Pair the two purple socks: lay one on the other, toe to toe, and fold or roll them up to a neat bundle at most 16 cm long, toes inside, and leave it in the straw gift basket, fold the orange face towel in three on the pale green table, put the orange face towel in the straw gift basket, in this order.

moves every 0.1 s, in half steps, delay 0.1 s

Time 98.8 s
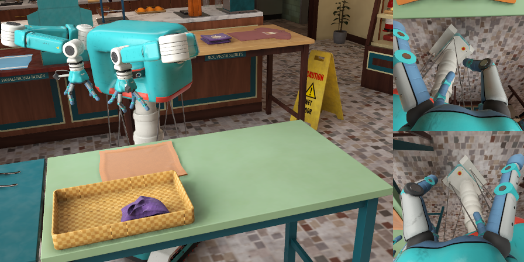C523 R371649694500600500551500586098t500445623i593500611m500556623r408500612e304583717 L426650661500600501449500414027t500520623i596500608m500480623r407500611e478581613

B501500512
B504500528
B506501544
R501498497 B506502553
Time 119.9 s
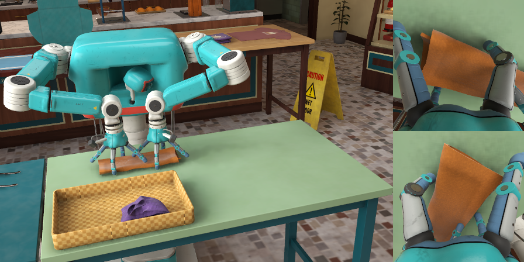C523 R423678595500600500510500599097t500446623i595500610m500556623r404500608e354606585 L460678604500600500490500400103t500558623i597500608m500442623r404500608e527600613

Rt500504500m500488500 Lt500493500m500512500
Rt500503500m500488500 Lt500495500m500513500
Rt500505500m500488500 Lt500494500m500513500
Rt500507500m500488500 Lt500493500m500513500
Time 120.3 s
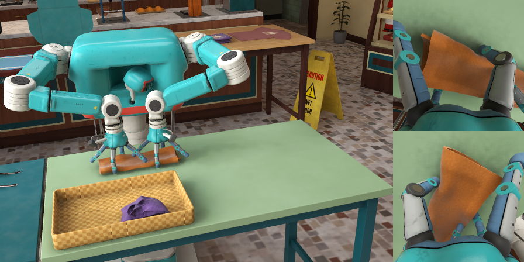C523 R423678595500600500510500599079t500451623i595500610m500543623r404500608e354606585 L460678604500600500490500400086t500551623i597500608m500452623r404500608e527600613

R500498500t500508500m500488500 Lt500492500m500513500
Rt500508500m500488500 Lt500492500m500512500
Rt500511500m500495500 Lt500492500m500512500
Rt500512500m500495500 Lt500489500m500512500
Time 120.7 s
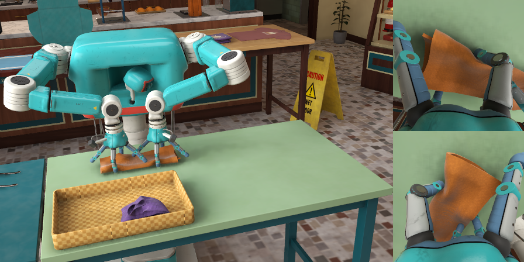C523 R423678594500600500510500599057t500461624i595500610m500531623r404500608e354606585 L460678604500600500490500400067t500543623i597500608m500462623r404500608e527600613

Rt500507500m500498500 Lt500488500
Rt500510497i500500499m500481494r502500502 Lt500488500m500504500
Rt500519492i498500502m500468485r503500503 Lt500498500
R501498502498498501500t500522490i495500504m500466481r505500504 Lt500490497i498500501m500516495r502500502
